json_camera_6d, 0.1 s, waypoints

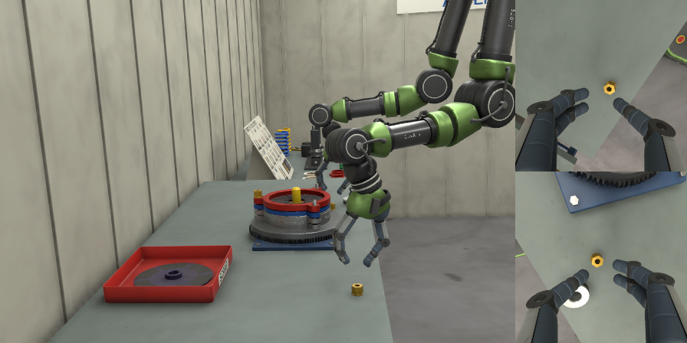R 236 52 1890, -13 96 25, -94 -20 27, 34, tips 0 -26 146, 12 25 146, -12 25 146. L 205 178 1239, -20 97 12, 97 17 20, 34, tips 0 26 146, 12 -26 146, -12 -25 146. Base. Camera 519, -6 -98 -20
{"right": {"position": [0.236, 0.052, 1.890], "rotation": [-0.309, 0.202, -0.929, -0.942, -0.197, 0.271], "gripper": 0.034, "thumb": [0.000, -0.026, 0.146], "index": [0.012, 0.025, 0.146], "middle": [-0.012, 0.025, 0.146]}, "left": {"position": [0.205, 0.178, 1.239], "rotation": [-0.170, -0.154, 0.973, 0.965, 0.174, 0.196], "gripper": 0.034, "thumb": [0.000, 0.026, 0.146], "index": [0.012, -0.026, 0.146], "middle": [-0.012, -0.025, 0.146]}, "base": [0.000, 0.000, 0.000]}

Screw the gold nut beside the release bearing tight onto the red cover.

{"right": {"position": [0.235, 0.055, 1.889], "rotation": [0.269, 0.205, -0.941, -0.961, -0.008, -0.277], "gripper": 0.034, "thumb": [0.000, -0.026, 0.145], "index": [0.012, 0.024, 0.146], "middle": [-0.012, 0.024, 0.146]}, "left": {"position": [0.205, 0.179, 1.239], "rotation": [-0.673, -0.155, 0.723, 0.727, 0.035, 0.685], "gripper": 0.034, "thumb": [0.000, 0.026, 0.145], "index": [0.012, -0.026, 0.147], "middle": [-0.012, -0.026, 0.146]}, "base": [0.000, 0.000, 0.000]}
